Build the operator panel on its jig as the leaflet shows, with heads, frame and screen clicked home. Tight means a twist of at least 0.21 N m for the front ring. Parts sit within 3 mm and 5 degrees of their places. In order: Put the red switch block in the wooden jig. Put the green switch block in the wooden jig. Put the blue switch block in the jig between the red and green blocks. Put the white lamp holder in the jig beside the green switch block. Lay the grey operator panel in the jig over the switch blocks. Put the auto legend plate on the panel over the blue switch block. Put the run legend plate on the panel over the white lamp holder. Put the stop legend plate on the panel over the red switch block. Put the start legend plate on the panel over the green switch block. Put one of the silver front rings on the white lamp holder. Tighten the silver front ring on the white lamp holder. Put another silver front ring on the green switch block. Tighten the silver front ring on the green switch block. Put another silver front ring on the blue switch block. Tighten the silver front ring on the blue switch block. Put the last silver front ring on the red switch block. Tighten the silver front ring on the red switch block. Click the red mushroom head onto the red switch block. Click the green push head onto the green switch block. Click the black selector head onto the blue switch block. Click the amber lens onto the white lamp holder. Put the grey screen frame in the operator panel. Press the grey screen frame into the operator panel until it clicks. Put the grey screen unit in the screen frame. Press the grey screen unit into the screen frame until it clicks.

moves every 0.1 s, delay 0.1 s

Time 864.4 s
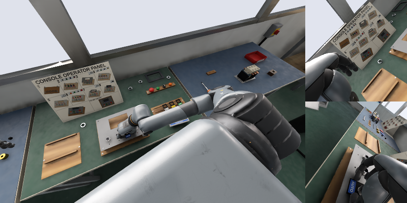C558 R460664296498600498403498475015t517524608i526567610m506545564r486543556e571595315 L366606258500600500512500401085t517504623i528402625m506402624r487459567e407590162 E467557

hold
R500498500
R500497500
R500497500
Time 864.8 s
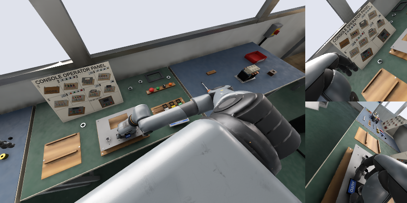C558 R460664296498600498403498475015t517524608i526567610m506545564r486543556e571595315 L366606258500600500512500401085t517504623i528402625m506402624r487459567e408590161 E467557

R501497500
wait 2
R500500500
hold
R500500500499500500500
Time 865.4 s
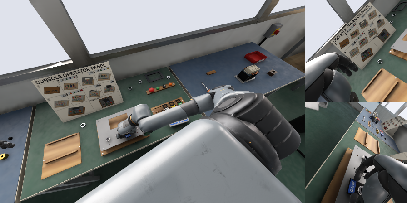C558 R460662296498600498403498475015t517524608i526567610m506545564r486543556e571595315 L366606258500600500512500401085t517504623i528402625m506402624r487459567e408590161 E467557

R499501501494500499500
R499502502490500498500
R499501502493500498500
hold
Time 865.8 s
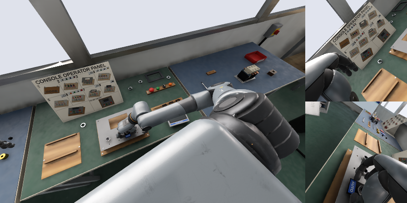C558 R460663296500600490403497476015t517524608i526567610m506545564r486543556e570593318 L366606258500600500512500401085t517504623i528402625m506402624r487459567e407590162 E467557

R500500499
R501500499
hold
hold
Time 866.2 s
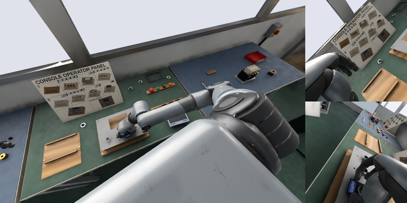C558 R460663296500599488403498475015t517524608i526567610m506545564r486543556e569593319 L366606258500600500512500401085t517504623i528402625m506402624r487459567e407590162 E467557

R500501501
hold
R500501500
R500501499
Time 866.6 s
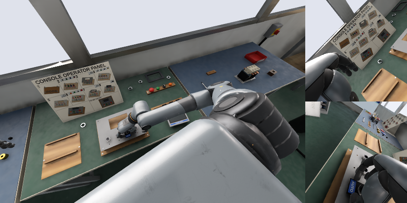C558 R460663296500599488403498475015t517524608i526567610m506545564r486543556e569593318 L366606258500600500512500401085t517504623i528402625m506402624r487459567e408590161 E467557

R500501499
hold
hold
Rt501502499i500496498
Rt501500500i500499500
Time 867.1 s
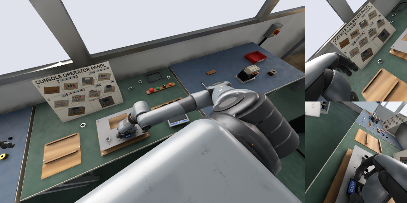C558 R460664296500599488403498475015t517524608i526567610m506545564r486543556e569593318 L366606258500600500512500401085t517504623i528402625m506402624r487459567e408590161 E467557

Rt500499500i500501500
Rt499498500i500502500
Rt499497500i500503500
Rt500499500i500503500m500499505r500498504
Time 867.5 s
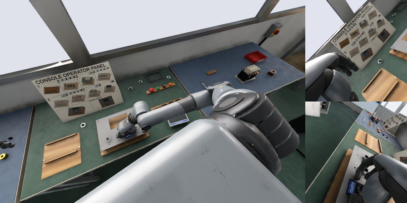C558 R460664296500599488403497475017t518523608i526568610m506545564r486543556e569593318 L366606258500600500512500401085t517504623i528402625m506402624r487459567e408590161 E467557

Rm500500506r500499505
Ri500501499m500500506r500500506
Rm500500505r500499506
Rm500499505
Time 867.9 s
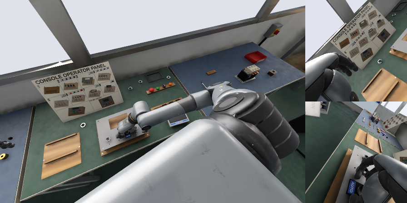C558 R460664296500599488403498475019t517522608i526570609m506545570r487542562e569593318 L366606258500600500512500401085t517504623i528402625m506402624r487459567e408590161 E467557

Rr500499503
hold
hold
R500493500
R501487501
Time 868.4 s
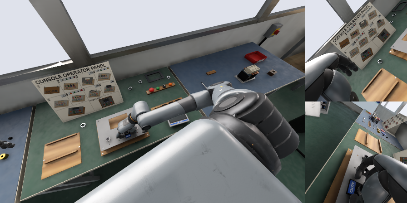C558 R460664296500599488403498475019t517522608i526570609m506544574r487540566e569593318 L366606258500600500512500401085t517504623i528402625m506402624r487459567e408590161 E467557

R507486506
R514487512501500500500t500497499i500503500
R524491520t500495499i501505500
R533496527502500500500t500496500
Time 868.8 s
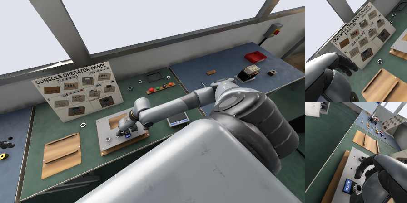C558 R464658299500599489403498476020t517521608i526571609m506544575r487540566e573588320 L366606258500600500512500401085t517504623i528402625m506402624r487459567e408590162 E467557

R540500534
R545503537502500501500
R546505538503500501500
R545506537
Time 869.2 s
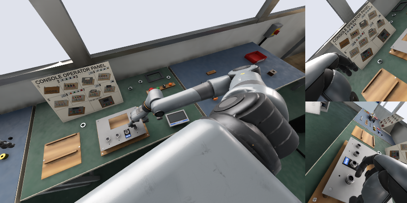C558 R477658310500600491403498475025t517518608i527575609m506544575r487540566e584573321 L366606258500600500512500401085t517504623i528402625m506402624r487459567e407590161 E467557

R545506538502500500500
R545505538503500500500
R546506538
R545505537502499500500
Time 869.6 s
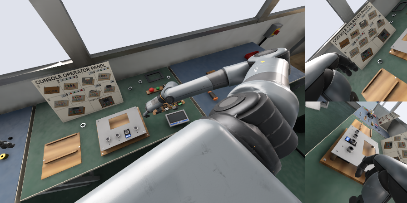C558 R500661329498600496403497476026t517517608i527575609m506544575r487540566e591558320 L366606258500600500512500401085t517504623i528402625m506402624r487459567e408590161 E467557

R540505532502499500500
R534504527502500500500
R524503520
R516502514
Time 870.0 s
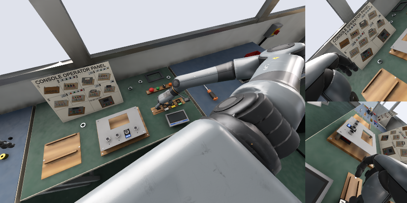C558 R517663343498600499403498475026t517517608i527575609m506544575r487540566e594553317 L366606258500600500512500401085t517504623i528402625m506402624r487459567e407590161 E467557

R508501507
hold
hold
R500500499
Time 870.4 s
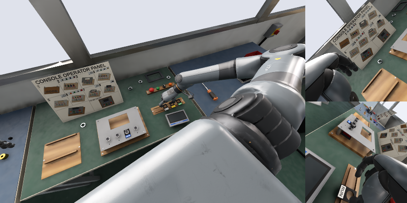C558 R521663347498600499403498475026t517517608i527575609m506544575r487540566e594554317 L366606258500600500512500401085t517504623i528402625m506402624r487459567e408590161 E467557

R500502499
R500508499
R500516499
R500521499
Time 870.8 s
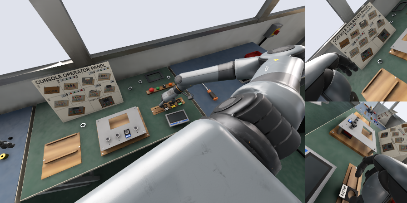C558 R521666347498600499403498475026t517517608i527575609m506544575r487540566e594555317 L366606258500600500512500401085t517504623i528402625m506402624r487459567e407590162 E467557

R501523499501500500500
R501518499
R500511499
R500505500
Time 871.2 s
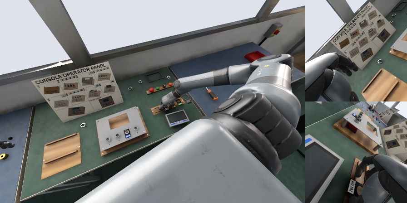C558 R522674347498600500403498475026t517517608i527575609m506544575r487540566e593562317 L366606258500600500512500401085t517504623i528402625m506402624r487459567e407590161 E467557

hold
hold
Rt500503500i500497500
Rt500505500i500495500
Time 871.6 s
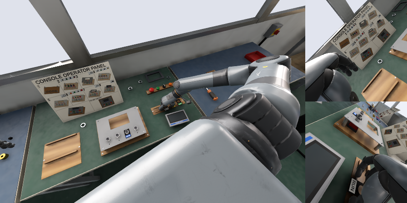C558 R522675347498600500403498475025t517518608i527575609m506544575r487540566e592563317 L366606258500600500512500401085t517504623i528402625m506402624r487459567e408590162 E467557

hold
Rt500503500i500495500
Rt500502500i500495500
Rt500502500i500495500
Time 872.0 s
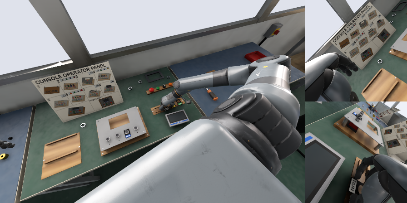C558 R522675347498600500403498475018t517522608i526570609m506544575r487540566e592563317 L366606258500600500512500401085t517504623i528402625m506402624r487459567e407590161 E467557

Rt500502500i500495500
Rt500499500i500499500
Rt500501499i500498499m500500499r500500499
R500501500t501504498i500496498m500500497r500500497
hold
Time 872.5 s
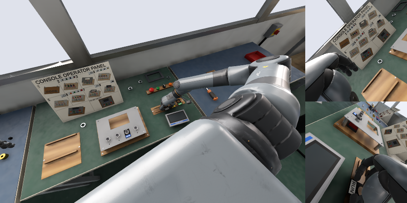C558 R522675347498600500403498475016t517523608i526566609m506544574r487540566e592563317 L366606258500600500512500401085t517504623i528402625m506402624r487459567e407590161 E467557

Rt500505498i499495498m500500497r500500497
Rm500500497r500500497
Rm500500497r500500497
Rt500504499m500500497r500500497
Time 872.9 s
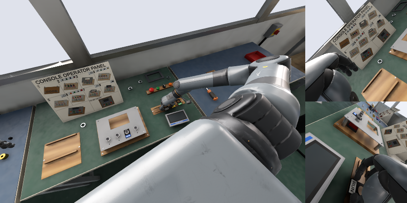C558 R521675347498600500403498475015t517524608i526567609m506544570r487540562e592563317 L366606258500600500512500401085t517504623i528402625m506402624r487459567e407590162 E467557

hold
Rm500500497r500501497
hold
Rm500500497
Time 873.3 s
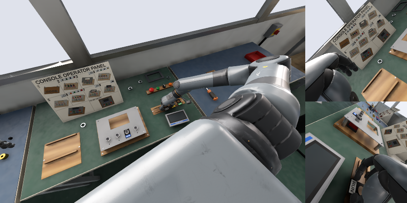C558 R521675347498600500403498475015t517524608i526567609m506544567r487541559e592563317 L366606258500600500512500401085t517504623i528402625m506402624r487459567e407590162 E467557

Rt501504498m500501498r500501499
hold
hold
R500497500
R500493500
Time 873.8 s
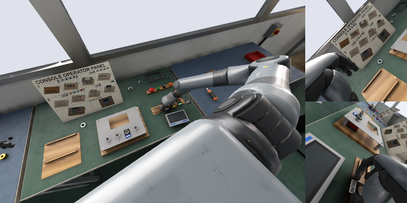C558 R521675347498600500403498475015t517524608i526567609m506545564r487542557e592563317 L366606258500600500512500401085t517504623i528402625m506402624r487459567e407590162 E467557

R500489500e501488502
R498486499
R494478497
R489471492
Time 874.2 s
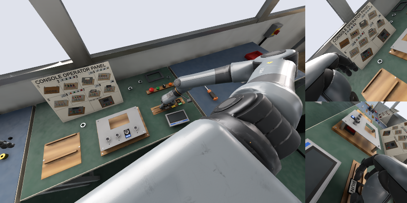C558 R521670346498600500403498475015t517524608i526567609m506545564r487542557e593558318 L366606258500600500512500401085t517504623i528402625m506402624r487459567e407590161 E467557

R478468485
R466470476
R456477469
R450484465500501500500
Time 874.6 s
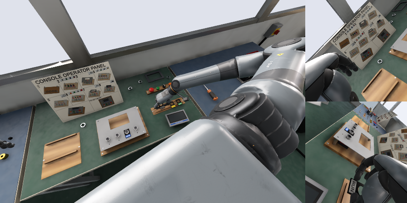C558 R510656339498600500403499475015t517524608i526567609m506545564r487542557e594550318 L366606258500600500512500401085t517504623i528402625m506402624r487459567e407590162 E467557

R447491463
R447495463
R447497462
R447497462
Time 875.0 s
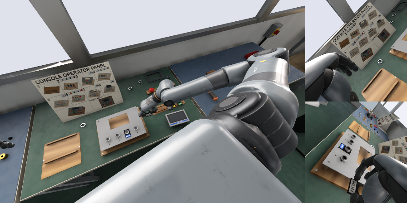C558 R490653324499600500403499476015t517524608i526567609m506545564r487542557e590559321 L366606258500600500512500401085t517504623i528402625m506402624r487459567e408590162 E467557

R447497463
R447496463
R447496463
R448498463
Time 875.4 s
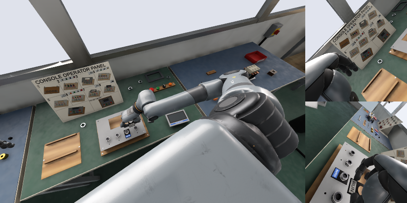C558 R464651306499600500403499476015t517524608i526567609m506545564r487542557e577581322 L366606258500600500512500401085t517504623i528402625m506402624r487459567e407590161 E467557

R448501463
R450504464
R458510469
R467516476501501500500
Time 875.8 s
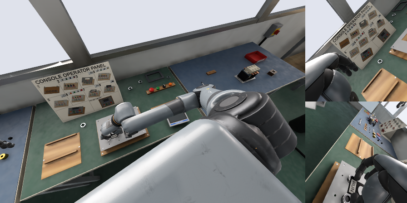C558 R444651292499600500403499476015t517524608i526567609m506545564r487542557e556598319 L366606258500600500512500401085t517504623i528402625m506402624r487459567e407590161 E467557

R481519485
R493519494500500501500
R500513499
hold
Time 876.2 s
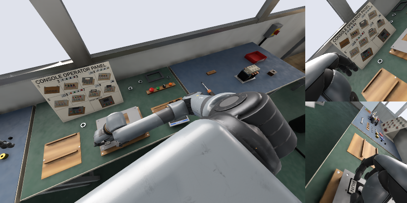C558 R435658285499600501403499477015t517524608i526567609m506545564r487542557e545605314 L366606258500600500512500401085t517504623i528402625m506402624r487459567e408590162 E467557

hold
hold
R500500500499499500500
R501501501498499500500
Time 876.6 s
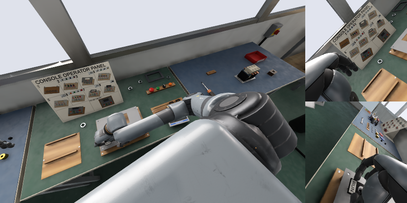C558 R435660285498600501403499477015t517524608i526567609m506545564r487542557e546605313 L366606258500600500512500401085t517504623i528402625m506402624r487459567e408590162 E467557

R501502502
R501503501
R500503500
R499502500
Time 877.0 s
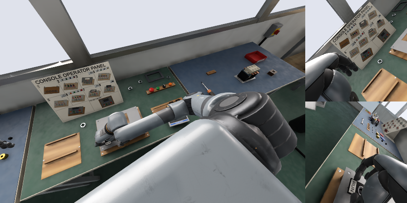C558 R435661285498600499403498476015t517524608i526567609m506545564r487542557e546605314 L366606258500600500512500401085t517504623i528402625m506402624r487459567e407590161 E467557

R500502500
R501502500
R501502500
hold
